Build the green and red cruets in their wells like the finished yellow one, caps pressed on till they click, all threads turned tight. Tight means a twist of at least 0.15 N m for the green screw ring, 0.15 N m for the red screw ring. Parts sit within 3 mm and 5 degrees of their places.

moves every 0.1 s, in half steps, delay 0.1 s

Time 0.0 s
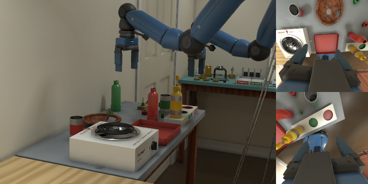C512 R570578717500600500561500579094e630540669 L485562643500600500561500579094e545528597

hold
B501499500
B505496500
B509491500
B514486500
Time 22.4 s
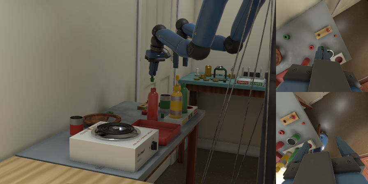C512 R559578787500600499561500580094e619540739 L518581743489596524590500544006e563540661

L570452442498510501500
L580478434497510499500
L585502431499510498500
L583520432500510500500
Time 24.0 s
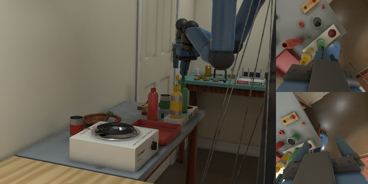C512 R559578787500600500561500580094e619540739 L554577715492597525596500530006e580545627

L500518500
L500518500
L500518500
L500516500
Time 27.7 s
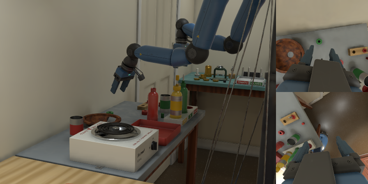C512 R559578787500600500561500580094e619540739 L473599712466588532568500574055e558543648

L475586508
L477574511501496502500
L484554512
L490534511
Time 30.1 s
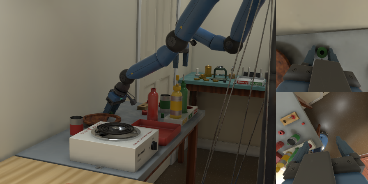C512 R559578787500600500561500580094e619540739 L462629717461587531562499579037e538532661

hold
hold
L500498500501500502495
L500490500
L500480500
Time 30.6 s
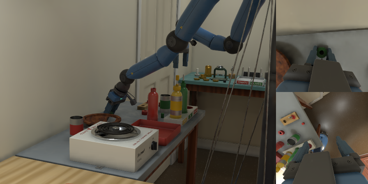C512 R559578787500600500561500580094e619540739 L462629717461586532562499579035e539532661

L502468499
L502456499
L502462499
L500476500
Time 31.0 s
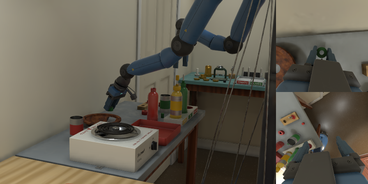C512 R559578787500600499561500580094e619540739 L462621717461586532562499579035e544536658

L498488501
L500496500
hold
hold
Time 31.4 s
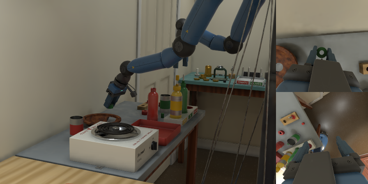C512 R559578787500600499561500580094e619540739 L462619717461586532562499579035e545537656

R502502492502496503500 L504488500
R502508483503490510496 L512474500500504500500
R505514469507480519500 L523452500500508500500
R507520456509472527492 L534432499500510500500
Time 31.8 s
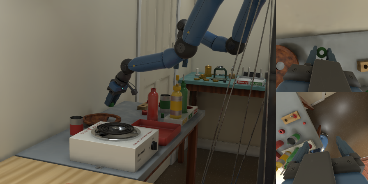C512 R559579784495600501556502583094e621541737 L464615717461586532563500577035e548538655

R509526444510464533500 L541416499500512500500
R509528437512460537488 L547408500500514500500
R507528433513460539500 L547404500500514500500
R505528434513460539495 L545406501499514498500
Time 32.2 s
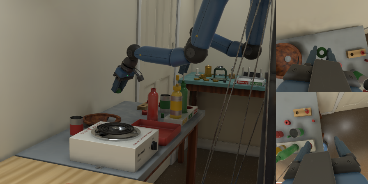C512 R561584774473596505534505594082e638546723 L472599717464586535569500572035e557542649

R507528433513460539500 L545406501499514498500
R507528433511460538500 L545406501500514500500
R508528430500460539500 L549408501500514500500
R510528427491460540500 L557412501499514498500
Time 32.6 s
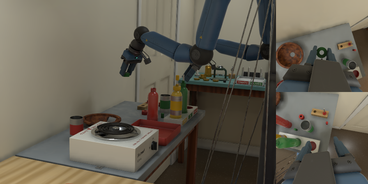C512 R562591757442582498499501600077e657544709 L483576717468586539577500563035e563544646

R512528426487460538500 L566420501499516498500
R512526426487458538496 L574432500500518500500
R511522428487458538500 L589452501500516500500
R509518432488460539495 L598472500499514498500
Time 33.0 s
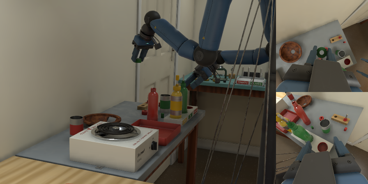C512 R565597740426561471467506594077e661542701 L499559717473586542584501554035e566544644

R508516439488460539500 L604490499499514498500
R507514445488462535500 L606506498502514499500
R497518448493476523500 L604520499502516499500
R488522449496490509500 L601528498499516498500
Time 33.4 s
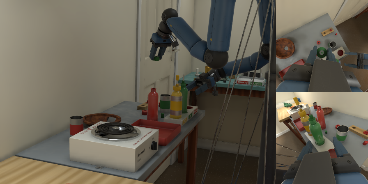C512 R566601727424536446442501581072e656543704 L521558716477587545589500545035e576546636

R484518461 L600536497499514498500
R484512477 L596540497502514499500
R489506490 L587542498502514499500
L576538499500512500500
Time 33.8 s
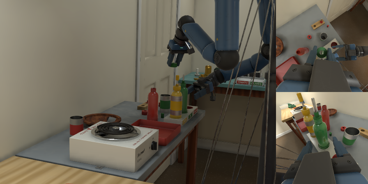C512 R563604720425534444440500580072e657544706 L541565716482587546593500536035e583545622

L556528500499508498500
L533516501499506498500
L514508501
hold
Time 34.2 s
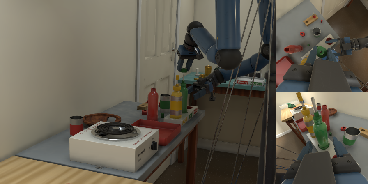C512 R563605720425534444440500580072e657544707 L553571716485587547596500530035e583543615

hold
hold
L501502497503500501500
L501506497
L500512500
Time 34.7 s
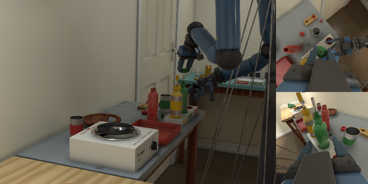C512 R563605720425534444440500580072e657544707 L554572716485587548596500529035e583543614

R499500498 L500520500
R491502493 L500530500
R484506489 L500536500
R476510484 L500534500
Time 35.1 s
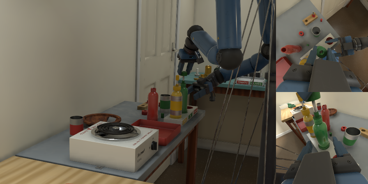C512 R562605719425534444440500580072e657544707 L554577716485586548596500529035e584543612

R471514478501498502500 L500530500
R468514477 L499526498
R469514479502500499500 L499524498
R474510480 L500520500
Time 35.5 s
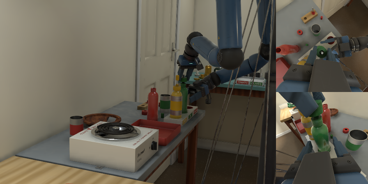C512 R556608715425534443439500580072e656544711 L554584716485586548596500529035e584543611

R482508485 L502518499
R490504492
hold
L500502500
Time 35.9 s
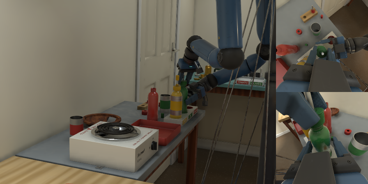C512 R551610712425535443440500580072e654545714 L554587716485586548596500529035e584542611

hold
R500500500500500500471 L500502500500500500513
hold
hold
hold
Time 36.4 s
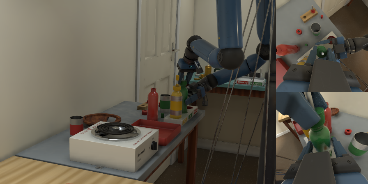C512 R551610712425535444440500580061e654545714 L554587716485586548596500529035e584542611

hold
hold
hold
L502500499496500498500
R500500500500500500490 L501500497492500498500
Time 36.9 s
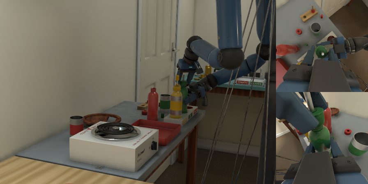C512 R551610712425535444440500580051e654545714 L554587716485586548596500529048e584542611

L499502498484500496500
L499502498477500493500
L501502497472500491500
L501502497469500490500
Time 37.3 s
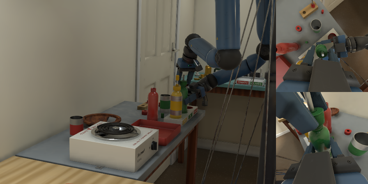C512 R551610712425535444440500580051e654545714 L554588715488591540596500529048e583544617

L501502497469500490500
L501502495469500490500
L501500495469500490500
L501500497474500492500
